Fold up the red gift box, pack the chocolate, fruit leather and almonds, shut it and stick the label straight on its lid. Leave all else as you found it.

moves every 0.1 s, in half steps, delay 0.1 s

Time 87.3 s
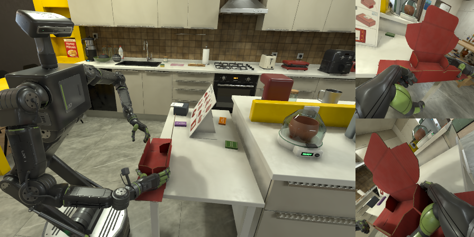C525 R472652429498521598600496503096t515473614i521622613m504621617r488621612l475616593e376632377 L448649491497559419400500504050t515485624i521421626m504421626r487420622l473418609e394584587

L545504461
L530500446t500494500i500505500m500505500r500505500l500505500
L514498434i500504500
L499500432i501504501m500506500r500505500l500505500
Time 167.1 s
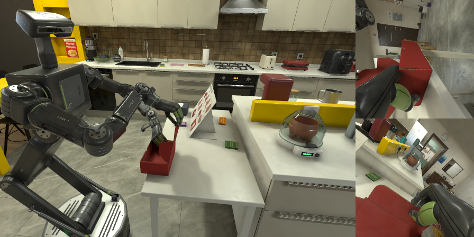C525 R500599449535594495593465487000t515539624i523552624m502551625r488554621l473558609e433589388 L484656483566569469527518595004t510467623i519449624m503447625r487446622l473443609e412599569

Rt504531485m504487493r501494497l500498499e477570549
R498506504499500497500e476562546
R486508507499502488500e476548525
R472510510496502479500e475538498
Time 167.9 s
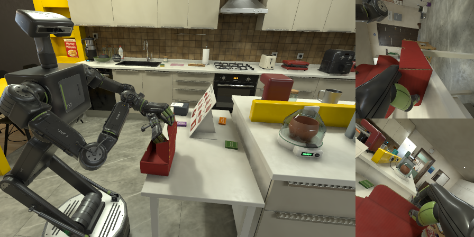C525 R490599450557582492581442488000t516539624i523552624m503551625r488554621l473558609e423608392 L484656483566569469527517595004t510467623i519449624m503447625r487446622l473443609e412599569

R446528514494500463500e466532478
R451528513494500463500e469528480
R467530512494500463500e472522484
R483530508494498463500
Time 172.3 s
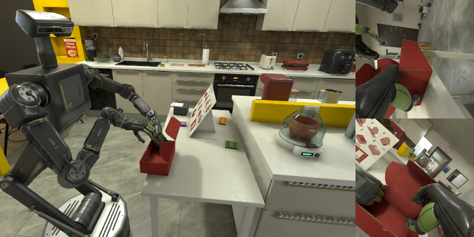C525 R465626453537593501593463503046t515517624i521577625m504577625r488577621l473580609e407620383 L484656483566569469527518595004t510467623i519449624m503447625r487446622l473443609e412600569

R519534497498492539500
R519536497498492539500
R519536495498492539500
R522542494500494535500
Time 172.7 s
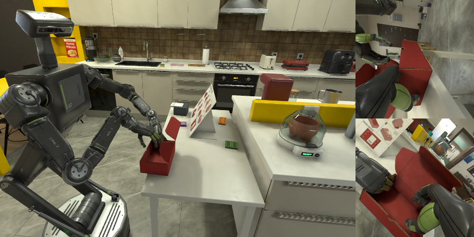C525 R467633453512599500599488509046t515517624i521577625m504577625r488577621l473580609e410619384 L484656483566569469527518595004t510467623i519449624m503447625r487446622l473443609e412600569

R534560491500496520500
R544578489e492504492
R534584491
R518578495500500500500
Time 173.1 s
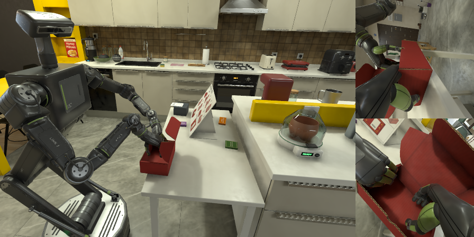C525 R473647451500600500599500512046t515517624i521577625m504577625r488577621l473580609e411618385 L484656483566569469527518595004t510467623i519449624m503447625r487446622l473443609e412600569

R508562497
R504544500
R503530499
R500522500
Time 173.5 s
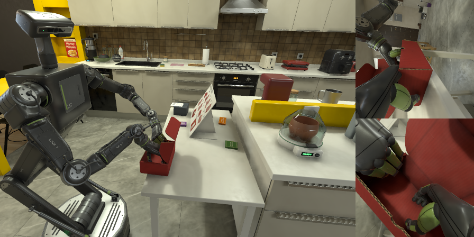C525 R475658451500600500599500512045t515517624i520576625m504577625r488578621l473580609e408621385 L484656483566569469527518595004t510467623i519449624m503447625r487446622l473443609e412600569

hold
Ri501502501
hold
Rt501500501
R498522499t501500501 Lt506476491i500512495m501506497r501504499
R498528499i502503500 L496530500t502493498i500503499m500502499r500501500l500501500
R498532499 L499522502501504494500t500501500i500499500m500499500r500499500l500499500
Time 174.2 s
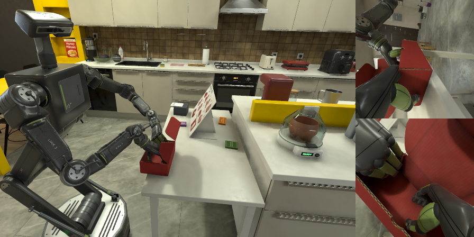C525 R475658451501600501599499512045t515517624i520576625m504577625r488577621l473580609e407621385 L484656483566569469527518595004t510467623i519448624m503447625r487446622l473443609e412600569

Ri502503500 L504512502t500503500i500497500m500497500r500496500l500498500
R497532497 L507502503499504493500t501505500i500493500m500494500r500494499l500495500
Ri501503501 L510492507499506493500t503510501i501486501m500486500r501490499l499489500
Rt502501501i500504501 L510482507t504506501i502489500m501490500r500491500l500491500
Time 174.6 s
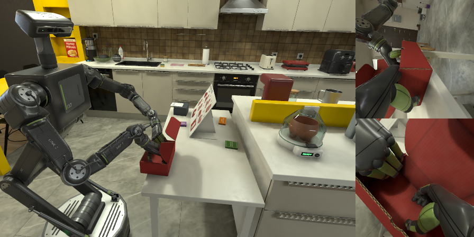C525 R476658451500600501599500512046t514515624i522576625m504576625r488577621l473580609e408621386 L484656483565569468529517594011t510470623i519444625m503444625r487442622l473440610e413599569

Rt503502500 L498468504499502502500t504513501i501483500m501486500r500483500l499484500
Rt503503500 L485452500501500512500t502508500i501488500m501488500l501488500
Rt504504500m501501501 L478436501510498522500t501505500l500491499
Ri500504501 L477430503515494531500t501502500i501497500m500495500r500497500
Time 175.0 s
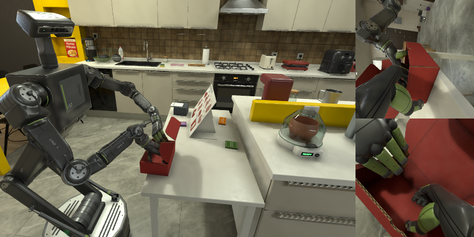C525 R476658451500600501599500512048t513514624i522577625m504577625r488577621l473580609e408621385 L483648484561572468529517594044t514484624i520424625m504425625r487423622l472421610e415589573

Rt504505500 L487440510512488533500t501508500i500491500m500491500r500491500l500492500
Rt505505500 L494460515507484534500
Rt505506500i499504500 L502478520503482534500i500494500
L507490525500482535500l500499500
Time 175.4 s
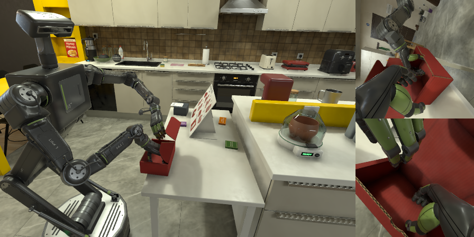C525 R476658451501600501599499512048t514514624i522577626m504577625r488577621l473580609e407621385 L479637487545587479516515597060t515491624i521415625m504415625r487414622l472413609e419576575

Rt505506500 L510494526497480536500
Rt506506500 L511494524496480533500
Rt506507500 L510496526496480533500
Rm500501501 L510496526498480534500
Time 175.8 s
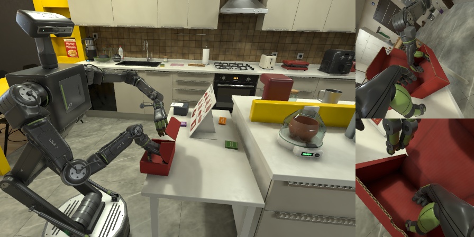C525 R476658451501600501599499512048t514514624i521578625m504577625r488577621l473580609e408621385 L480636492527595481500519598062t515492624i521415625m504415625r487414621l472412609e419575575

Rt506508500i499502501 L512496527499480532500
L510496526499480532500
Rt507508500 L510498526498480534500
Rt507509500i499502500 L510498526498480534500
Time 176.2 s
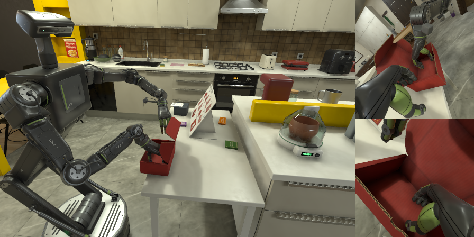C525 R476658451501600501599499513048t514515624i521578626m504577625r488577621l473580609e407621385 L481635499503598481478519596062t515492624i521415625m504415625r487414621l472412609e420574575

L510498526497480531500
L512498527497482531500
Rt508509500 L513498525496480533500
Rt508510499m499500500 L515498522495480533500
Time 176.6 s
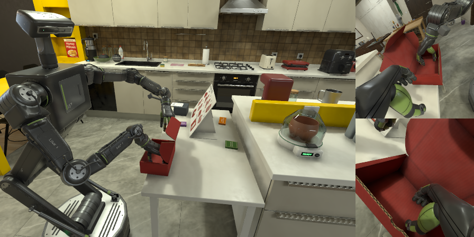C525 R476658451501600501599499513048t514515625i521579626m504578625r488577621l473580609e407621385 L481634505484596478462514591062t515492624i521415625m504415625r487414621l472412609e421573574

Ri500499500 L519500511490478528500
L525502502485476524500
L529504498483476523500
L529504498483476523500
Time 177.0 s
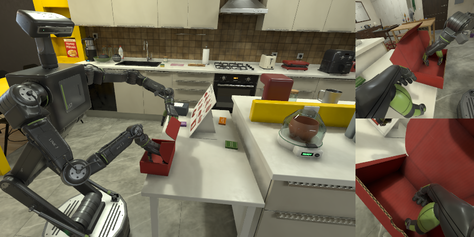C525 R476658451501600501599499512044t518518624i520578625m503577625r488577621l473580609e407621385 L485634507468588464443512581062t515492624i521415625m504415625r487414621l472412609e424576571

Ri501499500m500501501 L529504498482476525500
Rt502504500 L529502499483476523500
Rt501502501 L528504497483474523500
Rt499501501 L528504497483474523500
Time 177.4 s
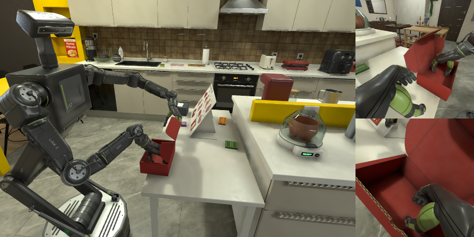C525 R476658451501600501599499512041t520521624i520578625m504577625r488577621l473580609e407621385 L491634507461575447427510568062t515492624i521415625m504415625r487414621l472412609e426580567

Rt499500501i501499501m500502501 L525504498481476522500
Rt498499501 L525502498481476522500
Rt497498501m501502501 L525504498482476525500
Rt496497501i501499500 L528504497482474525500
